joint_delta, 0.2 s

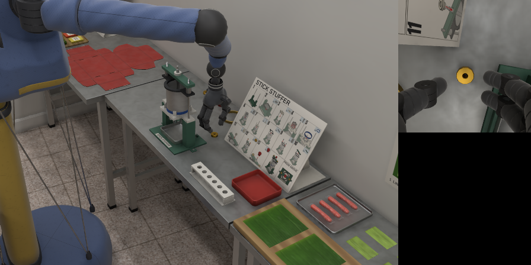R joints 91 40 -124 101 -58 -5 -45, 719 -274 63, 0 0 -100, -97 -24 0, 48, tips 0 -36 177, 15 35 178, -15 35 178. Torso joints 810. Base. Camera -200 -2009 1330, 36 75 -56, 90 -43 1

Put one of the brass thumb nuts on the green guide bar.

R491498500492506497497501t500500500i500500500m500501501
